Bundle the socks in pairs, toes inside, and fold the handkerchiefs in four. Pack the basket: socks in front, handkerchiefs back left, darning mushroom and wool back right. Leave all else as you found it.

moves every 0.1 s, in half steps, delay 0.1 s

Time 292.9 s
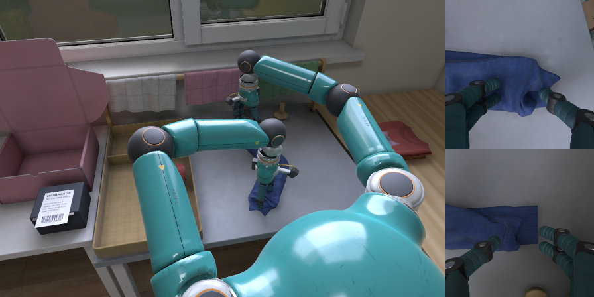C541 R515660467501600500445500583052t500465646i512534647m488534647e580615433 L525672394500600500465500406051t500534645i512466646m488467646e458600364

L500508500
hold
Lm500498501
Li500498501
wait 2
Lm500497501
hold
Li500497501
hold
Lm500496501
Lt500498500i500500501m500499501
Lt500495499i500503500m500503500
L502506502t500488498i500509499m500509499
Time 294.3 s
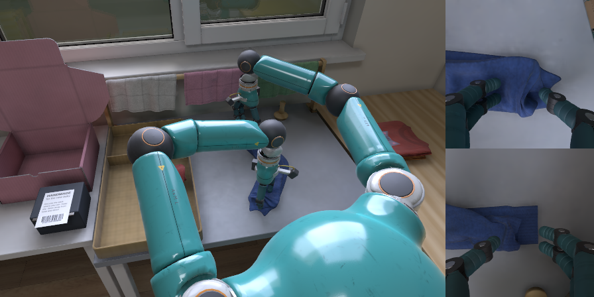C541 R515659467501600500445500583052t500465646i512534647m488534647e580615433 L525673394500600501465501406050t500534645i512467646m488467646e458600364

L502506502t500479494i500517496m500517496
L502506502t500472490i500523494m500523494
L500506502t500477491i500520494m500521494
L500504502t500489496i500512497m500512497
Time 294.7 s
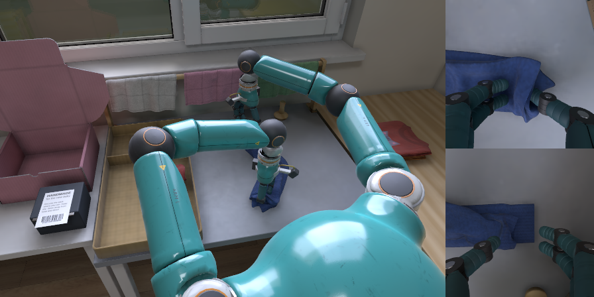C541 R515660467501600500445500583052t500465646i512534647m488534647e580615433 L526673395500600500465500406016t500515640i512481643m488482643e459600364

L501504504t500500502i500503501m500502501
Lt500508505i500496503m500495503
L501504504t500514507i500490504m500489504
L501506504t500512506i500491504m500490504
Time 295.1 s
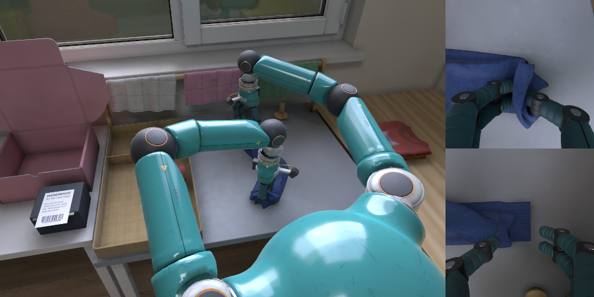C541 R515659467500600500445500583052t500465646i512534647m488534647e580615433 L526673395500600500465500406003t500509640i512489643m488489642e459601364

L501506504t500510504i500491504m500490504
L501508504t500504503i500495504m500495504
L501508504t500497500i500500501m500500501
L501508504t500487495i500507498m500507498
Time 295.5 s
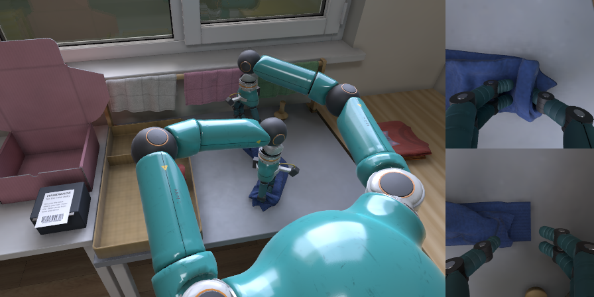C541 R515659467500600500445500583052t500465646i512534647m488534647e580615433 L526673396500600500465500406018t500519645i512484645m488484645e460601365

L501508504t500476489i500516494m500516494
L501506504t500474486i500519492m500519492
L502504502t500479489i500517493m500517493
L502506502t500479488i500518492m500517493
